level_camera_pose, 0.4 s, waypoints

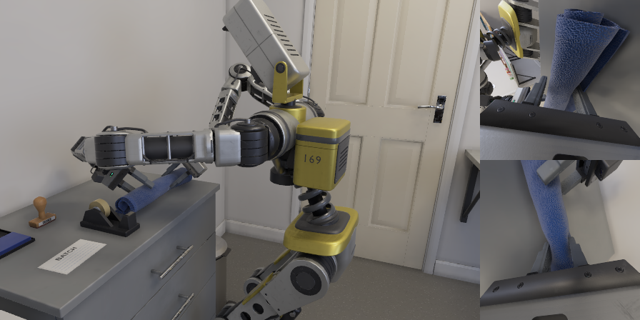R -229 396 1087, -73 67 -11, -66 -68 32, 33. L -285 396 992, 77 63 9, -62 72 30, 50. Base. Camera 437, 1 28 96, 100 -2 0
R443599522427567489434432532033 L429599498577563509438572530050 B500500500

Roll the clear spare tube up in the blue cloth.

R442600522445581480420456540026 L429600498560578517422550538068
